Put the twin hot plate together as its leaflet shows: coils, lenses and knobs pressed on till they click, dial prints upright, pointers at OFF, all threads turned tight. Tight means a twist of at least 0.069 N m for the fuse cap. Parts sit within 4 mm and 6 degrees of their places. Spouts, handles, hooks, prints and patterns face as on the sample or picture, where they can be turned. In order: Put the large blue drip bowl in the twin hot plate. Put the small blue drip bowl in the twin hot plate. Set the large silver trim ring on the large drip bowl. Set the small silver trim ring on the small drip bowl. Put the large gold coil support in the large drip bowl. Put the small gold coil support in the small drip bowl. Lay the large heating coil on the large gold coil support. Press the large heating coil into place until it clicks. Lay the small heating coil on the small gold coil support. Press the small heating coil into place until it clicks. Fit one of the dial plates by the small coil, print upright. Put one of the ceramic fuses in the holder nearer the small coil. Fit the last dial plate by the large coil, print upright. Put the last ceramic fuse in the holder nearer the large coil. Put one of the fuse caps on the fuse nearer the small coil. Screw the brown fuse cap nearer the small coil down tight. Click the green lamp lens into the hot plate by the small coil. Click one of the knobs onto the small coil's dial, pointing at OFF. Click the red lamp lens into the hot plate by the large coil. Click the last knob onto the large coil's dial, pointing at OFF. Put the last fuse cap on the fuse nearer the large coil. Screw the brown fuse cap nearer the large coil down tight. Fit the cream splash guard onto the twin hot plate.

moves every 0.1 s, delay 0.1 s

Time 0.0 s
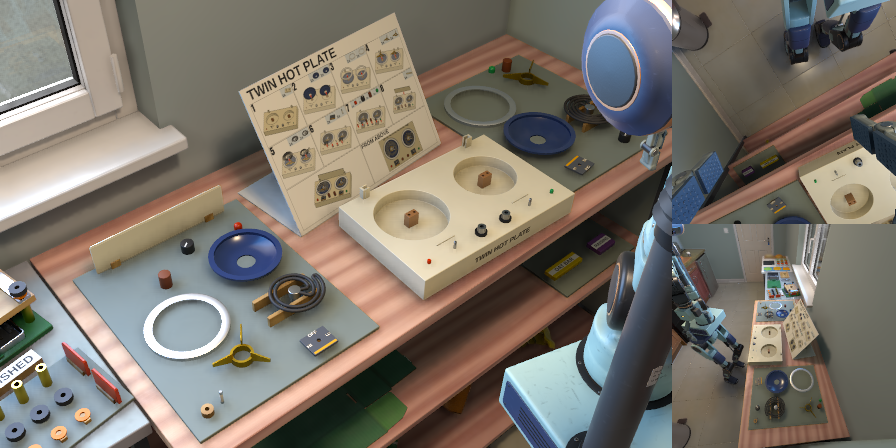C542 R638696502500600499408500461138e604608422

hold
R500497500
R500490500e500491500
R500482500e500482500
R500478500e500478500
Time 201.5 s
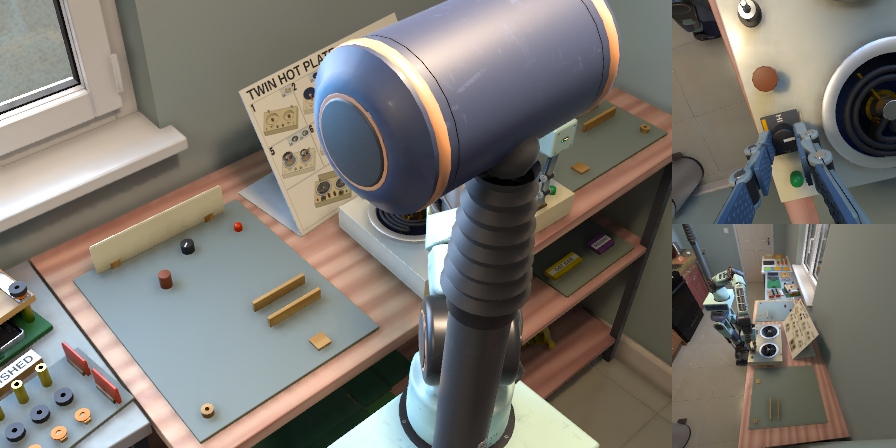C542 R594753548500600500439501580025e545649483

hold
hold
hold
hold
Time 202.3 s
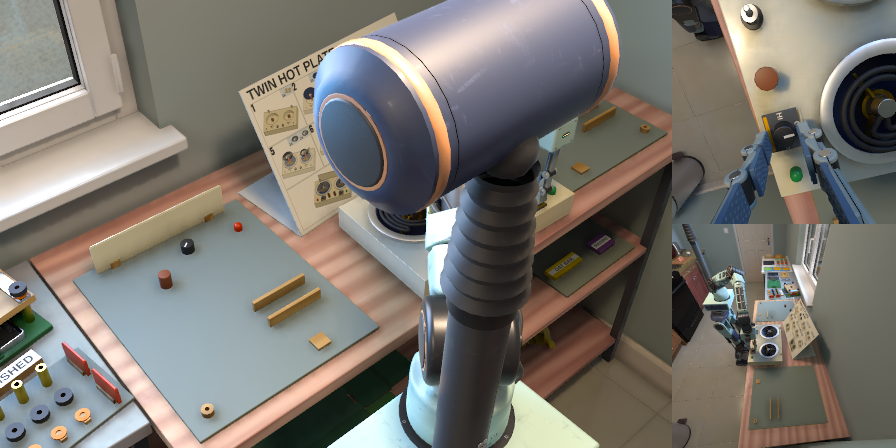C542 R594749548501600500439501579033e545648482

R467475497500488500500
R455485496500484500500
R450495495499482500500
R447500494499481500500
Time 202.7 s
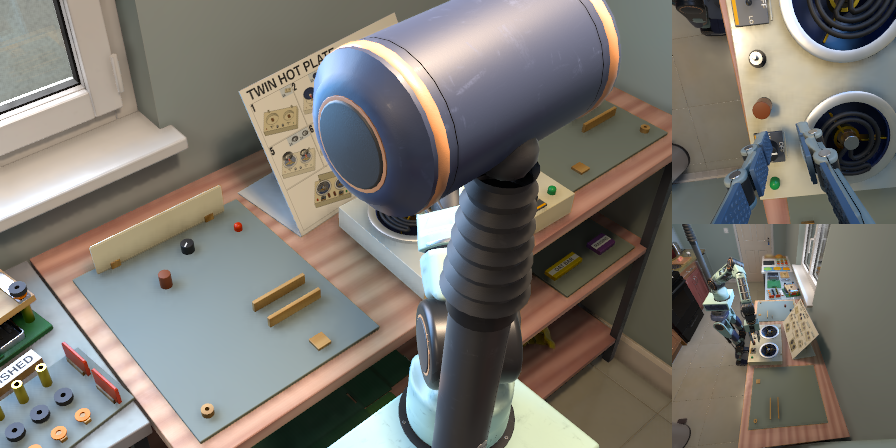C542 R579741546500600500426500567033e537639478

R448500494500481500500
R447500494500481501500
R447500495499481500500
R448500495499481500500e476494489
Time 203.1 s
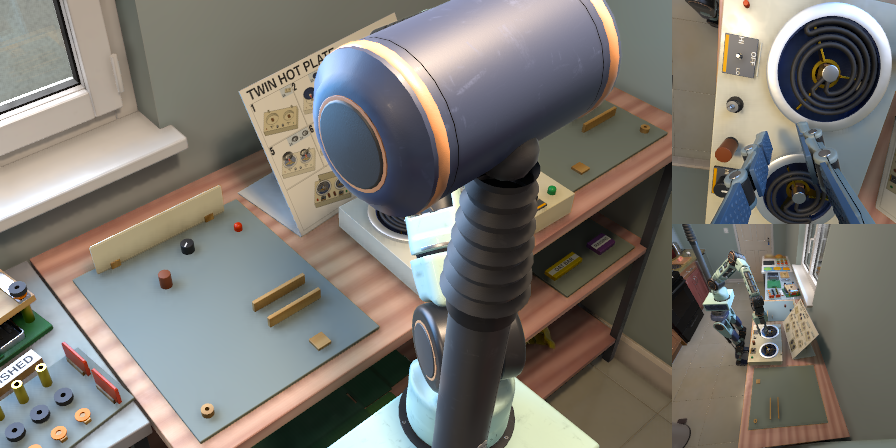C542 R559741544500600500411500546033e525632472

R448500494499481500500
R448500495500481501500
R448500495500481501500
R448500494500481500500
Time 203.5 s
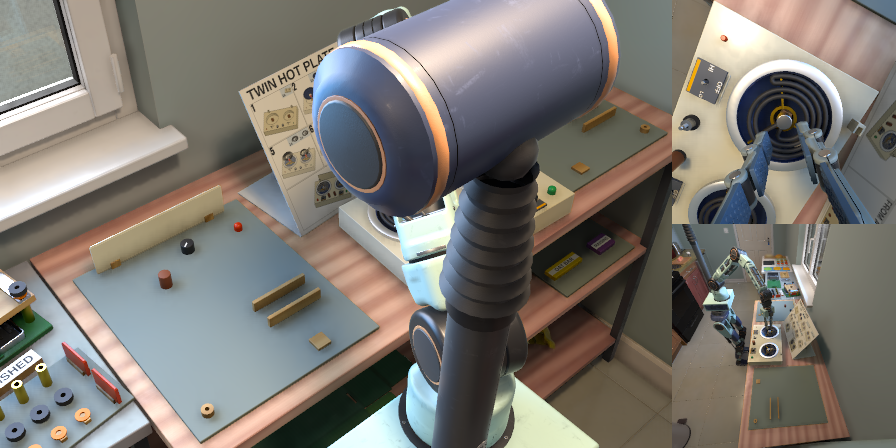C542 R534741542500600500401500515033e516630467

R448500495500482500500
R448500495500482500500
R449500495500481500500
R446500495500480501500
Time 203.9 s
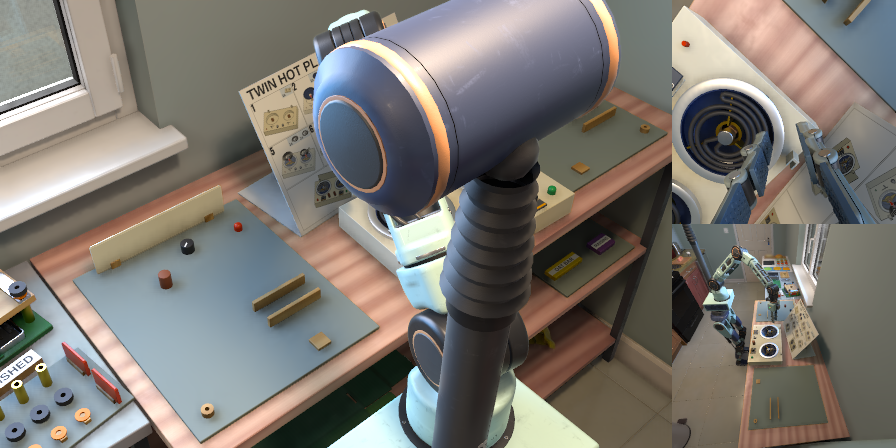C542 R514741540501600500400501491033e508628463

R448500495499481501500
R448500495499482500500
R449500495500482500500e481509496
R449501497500481500500e481511498
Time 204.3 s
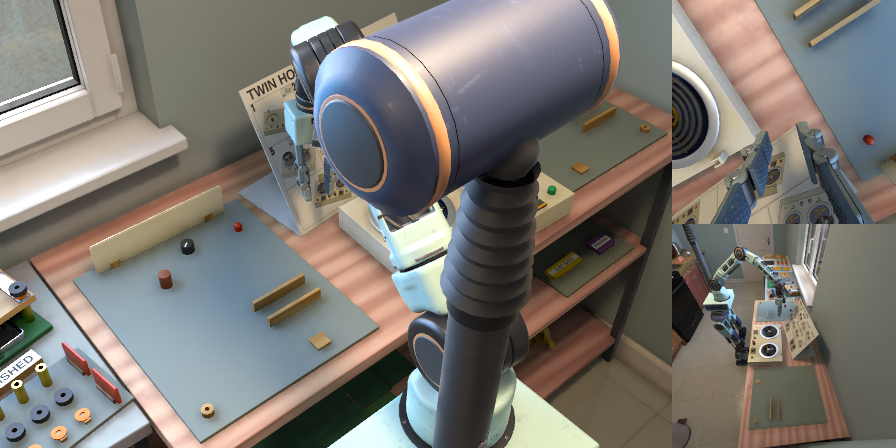C542 R488741538501600499409500460033e501630461

R448500500500480501500e483514501
R451500505500481501500
R451501508500481501500
R453503514500482500500
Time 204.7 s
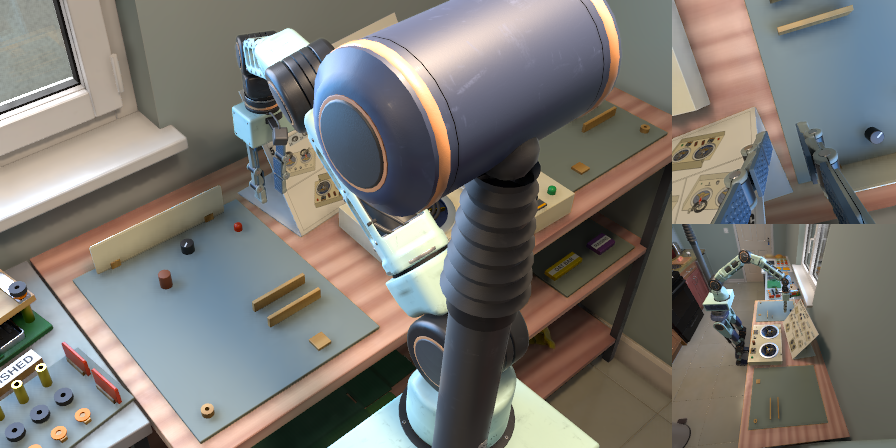C542 R466741539500600499425500434033e494637461

R458508518500483500500
R470522516501487501500
R483535511501493501500
R493535505
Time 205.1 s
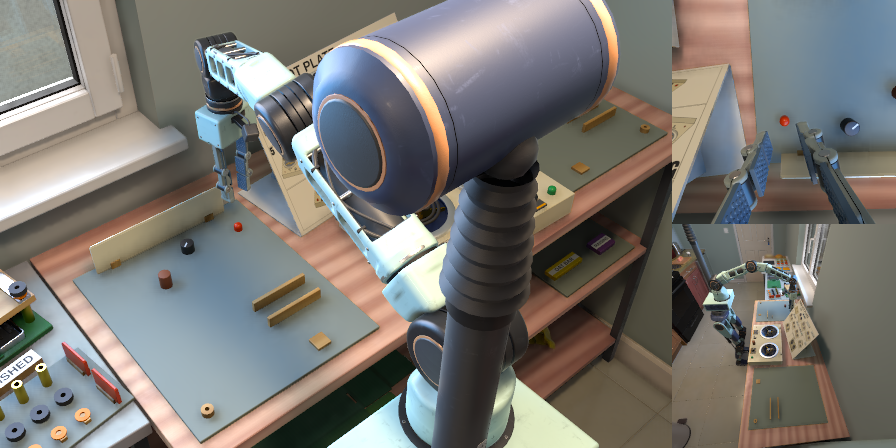C542 R451747545501600499441500420033e489653468

R498525502
R500512501
R501504500500500501500
R500500500
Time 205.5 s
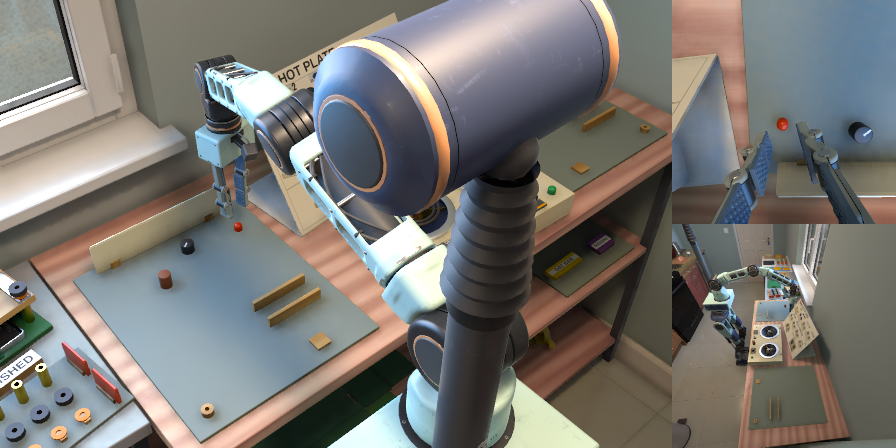C542 R450756545501600499441500419033e488661471

hold
hold
hold
R501508501500500500495
R501517502
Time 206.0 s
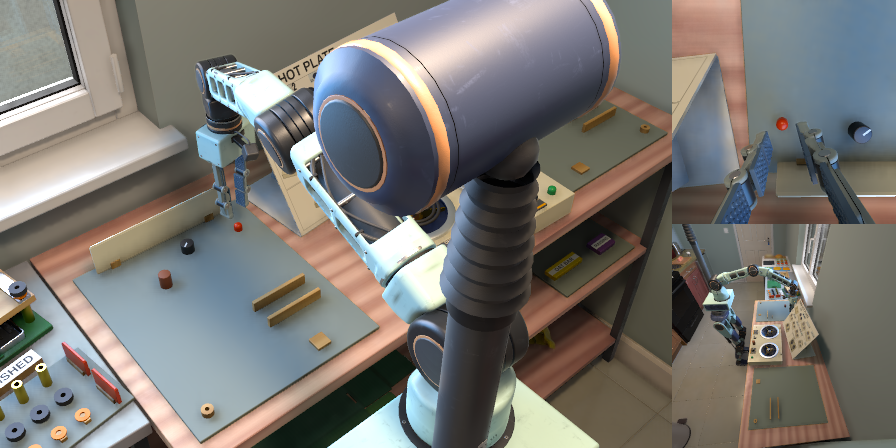C542 R449756545500600499441499419033e488660471

R500524501501500499500
R500525501
R500520500
R501513500
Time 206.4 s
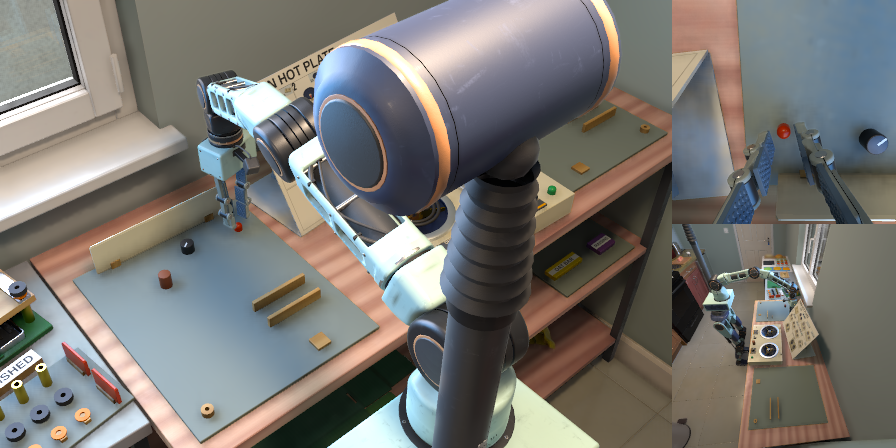C542 R450765546501600500441501419028e487666472

R500506500
R499502500
hold
hold
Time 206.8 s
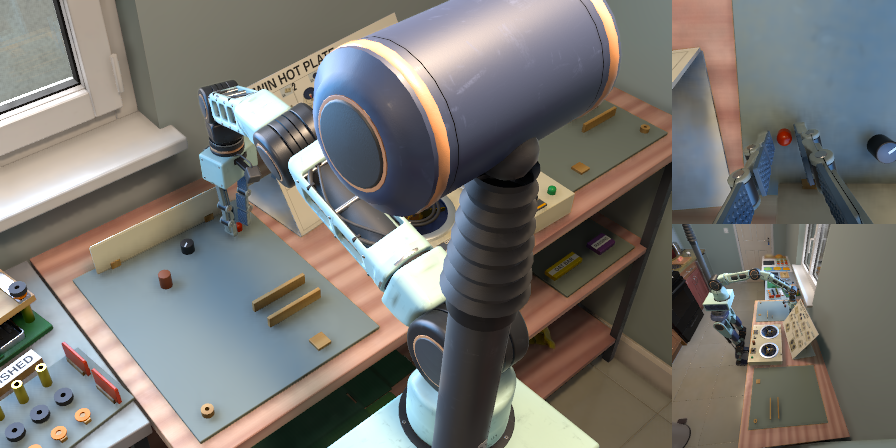C542 R450769546501600500441501419028e487668472

R500500500500500500473
hold
hold
hold
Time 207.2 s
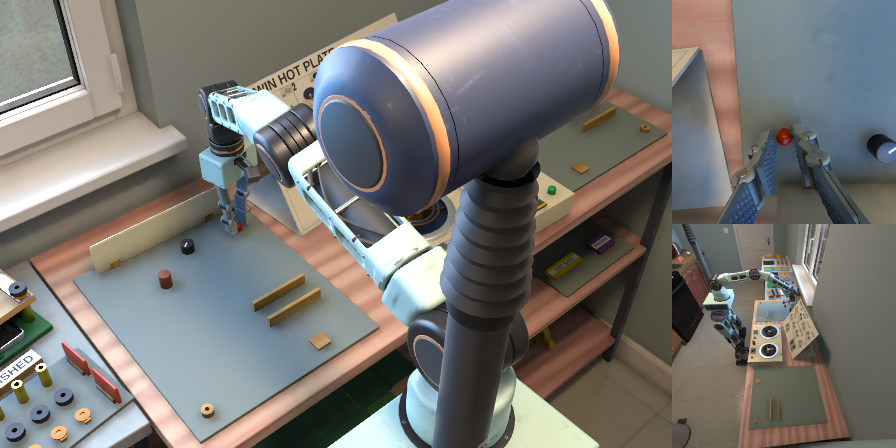C542 R450769546501600500441501419017e487668472

hold
hold
R500499500
R500492500
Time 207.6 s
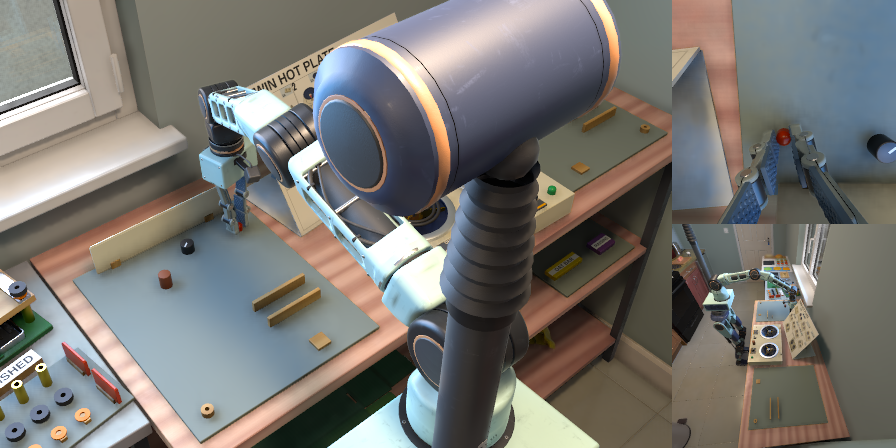C542 R450769546501600500441501419016e487668472

R501484497
R507479485500501500500
R515479472500502500500
R526483463500503500500
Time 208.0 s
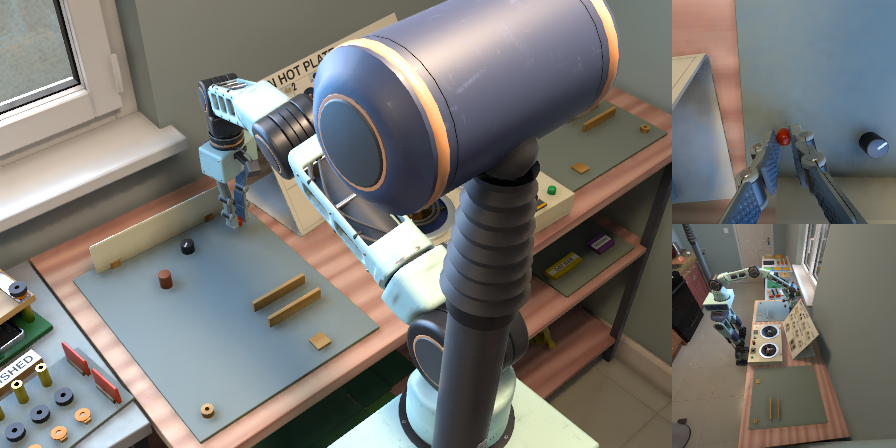C542 R451764544501600500441501419016e487660470

R536488460499504500500e508449474
R544491464498505499500
R549491470498505499500
R552491477499504499500
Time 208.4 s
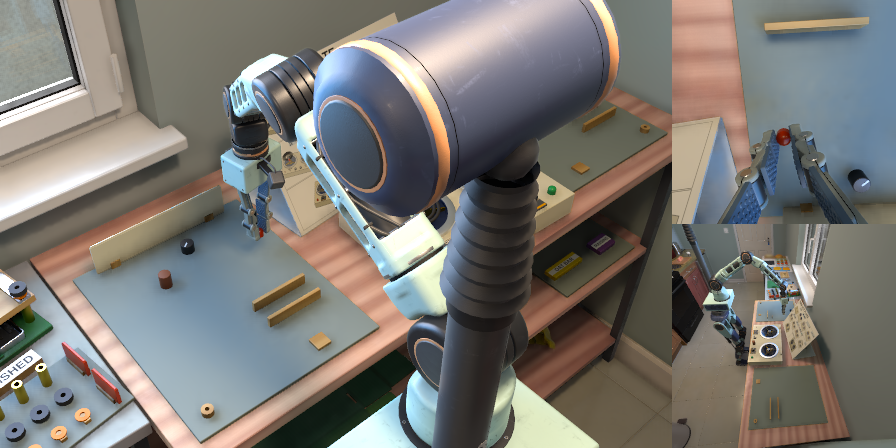C542 R465757528500600501436501423016e490637459

R554491482499504499500
R556492485499504499500
R556492488499504499500
R555492489499504499500
